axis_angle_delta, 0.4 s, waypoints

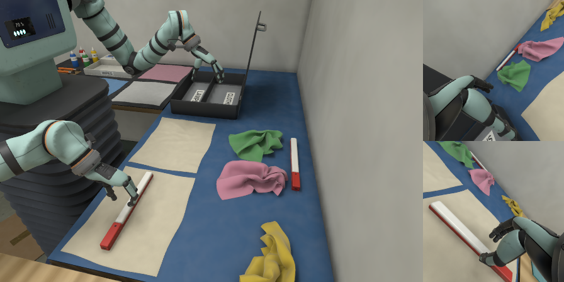R 341 -178 53, 0 0 -100, 100 4 0, 35, tips 12 16 105, 17 63 106, 4 63 105. L 433 281 195, 0 0 -100, -100 0 0, 81, tips 13 10 103, 18 -89 104, 3 -90 105. Base. Camera 662 -528 527, -21 79 -58, 97 25 0

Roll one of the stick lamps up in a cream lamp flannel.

right position: -0.9 -1.3 0.3; gripper: 3.1; thumb: 0.0 0.2 0.0; index: 0.0 -0.1 0.0; middle: 0.0 -0.1 0.0
left position: -1.6 -3.9 -1.4; rotation: -0.28 -0.96 0.03 0.1; thumb: 0.0 -0.4 0.1; index: 0.0 0.5 0.1; middle: 0.0 0.5 0.0
base: 0.0 0.0 0.0
